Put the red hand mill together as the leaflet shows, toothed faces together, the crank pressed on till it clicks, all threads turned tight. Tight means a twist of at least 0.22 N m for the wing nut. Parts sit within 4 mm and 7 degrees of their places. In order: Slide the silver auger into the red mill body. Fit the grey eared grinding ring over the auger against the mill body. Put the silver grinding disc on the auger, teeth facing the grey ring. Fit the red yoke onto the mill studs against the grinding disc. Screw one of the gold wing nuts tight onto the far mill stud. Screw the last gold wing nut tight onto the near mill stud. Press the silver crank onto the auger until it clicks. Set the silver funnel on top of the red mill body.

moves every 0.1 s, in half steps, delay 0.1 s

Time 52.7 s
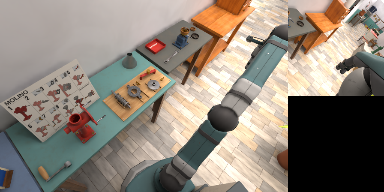C556 R645627395501600499563500578096t515488623i521606624m504606625e581622312

hold
E490498
E466492
E432483
E399475
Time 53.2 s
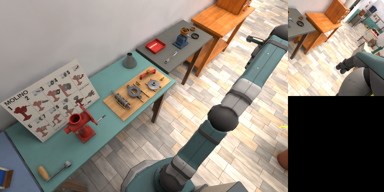C556 R645627395501600499563500578096t515488623i521606624m504606625e581622312

E377470
E370468
E381471
E407477
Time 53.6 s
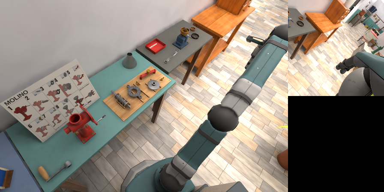C556 R645627395501600499563500578096t515488623i521606624m504606625e581622312

E443486
hold
hold
hold
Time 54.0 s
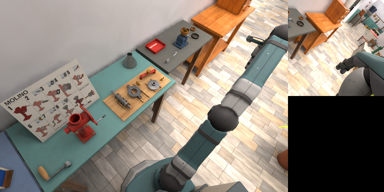C556 R645627395501600499563500578096t515488623i521606624m504606625e581622312

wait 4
Ri499500500m500492500
Ri497500500m500470494
Ri495500500m501447474
Ri495500500m502447453
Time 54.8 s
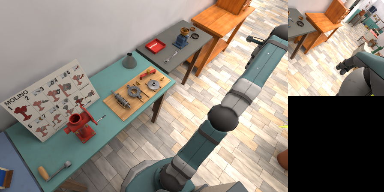C556 R645627395501600499563500578093t515488623i519606624m504587623e581622312

Rm502468456
Rm501489473
hold
hold
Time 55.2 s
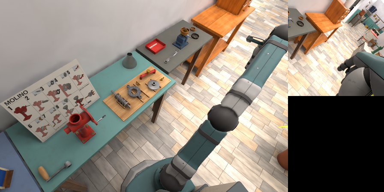C556 R645627395501600499563500578072t515488623i515605624m506544577e581622312

Rm500500499
B500500501
B501500505
B502500511
B503500518
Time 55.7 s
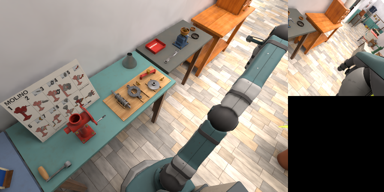C556 R645627396501600499562500578072t515488623i515605624m506544575e581622313

B504500525
R498500501 B505500530
B506500536
B507500541
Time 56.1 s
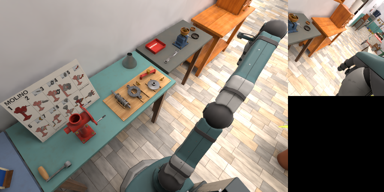C556 R634627403501600499557500582072t515488623i515605624m506544574e577622316

B507500546
B508500551
B509501556
R498500500 B510501561
